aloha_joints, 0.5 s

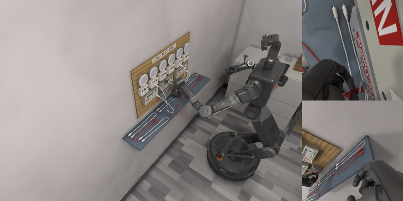R joints -27 34 22 130 98 -52 48, 316 -203 1007, 7 100 -6, 94 -8 -33, 9, tips 17 30 106, 18 64 107, 6 44 74, -10 41 66, -22 39 60. L joints 50 40 -28 80 60 -91 129, 590 297 971, 44 -71 -54, 8 -57 82, 1, tips 17 -34 107, 20 -54 109, 7 -46 62, -11 -44 56, -22 -42 51. Torso joints 330. Base. Camera -177 1452 2149, 49 -54 -68, -77 -64 -5
[0.877, 0.705, -0.487, 1.397, 1.045, -1.595, 2.256, 0.01, 0.017, -0.034, 0.107, 0.020, -0.054, 0.109, 0.007, -0.046, 0.062, -0.011, -0.044, 0.056, -0.022, -0.042, 0.051, -0.469, 0.593, 0.392, 2.276, 1.711, -0.915, 0.843, 0.09, 0.017, 0.030, 0.106, 0.018, 0.064, 0.107, 0.006, 0.044, 0.074, -0.010, 0.041, 0.066, -0.022, 0.039, 0.060, 0.330, 0.000, 0.000, 0.000]

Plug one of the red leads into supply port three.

[0.885, 0.689, -0.487, 1.388, 1.002, -1.560, 2.295, 0.00, 0.019, -0.052, 0.096, 0.023, -0.036, 0.096, 0.007, -0.045, 0.063, -0.011, -0.044, 0.055, -0.021, -0.042, 0.051, -0.467, 0.594, 0.390, 2.274, 1.710, -0.915, 0.844, 0.09, 0.017, 0.030, 0.106, 0.017, 0.065, 0.107, 0.006, 0.043, 0.074, -0.010, 0.041, 0.065, -0.022, 0.039, 0.060, 0.330, 0.000, 0.000, 0.000]
